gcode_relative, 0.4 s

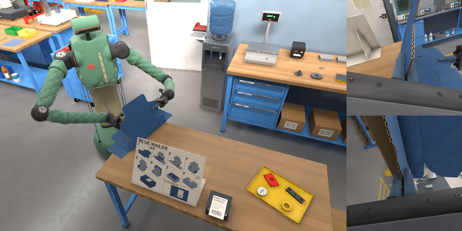R 669 94 1, 86 51 0, 0 0 100, 3. L 702 318 151, 53 -85 -3, -78 -47 -41, 3. Base. Camera 2010 26 1212, -72 25 -65, 36 93 -4

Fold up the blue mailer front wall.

T1 G91 G1 X0.0 Y0.0 Z0.0 A0.1 B-0.1 C-0.1 S0.3
T2 G91 G1 X-44.0 Y-26.2 Z-38.8 A12.7 B-20.3 C-1.9 S0.0
